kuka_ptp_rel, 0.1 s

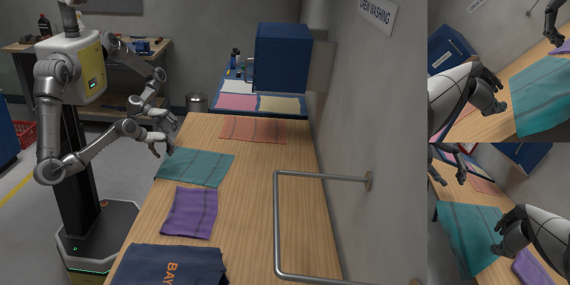R joints 4 40 -44 135 8 -60 31, 463 -128 917, 18 13 -97, 82 53 22, 32, tips 15 27 134, 25 75 135, 6 75 135, -12 75 131. L joints 30 44 -96 127 -43 -90 102, 438 103 914, 51 -5 -86, -85 7 -51, 32, tips 15 -27 134, 25 -74 135, 6 -75 135, -12 -75 131. Torso joints 826. Base. Camera 877 -1391 1749, -12 85 -51, 99 14 1

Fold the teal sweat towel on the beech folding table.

R: PTP_REL {A1 0.13, A2 -2.12, A3 0.37, A4 0.10, A5 -2.69, A6 -3.52, A7 2.04}
R: GRIP(32.2)
L: PTP_REL {A1 1.17, A2 0.88, A3 1.29, A4 1.61, A5 4.01, A6 0.55, A7 -1.17}
L: GRIP(32.2)
